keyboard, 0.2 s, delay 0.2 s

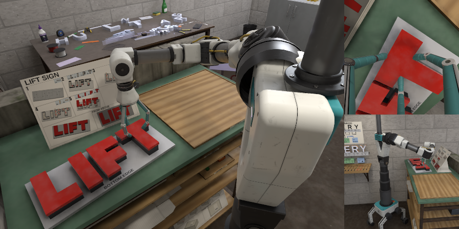R -181 635 737, 2 100 -2, 67 -3 -74, 64, tips 0 -44 199, 31 16 199, -32 16 199. Base. Camera 1549, -2 60 80, 100 3 0

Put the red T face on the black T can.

> a1 f2 x15
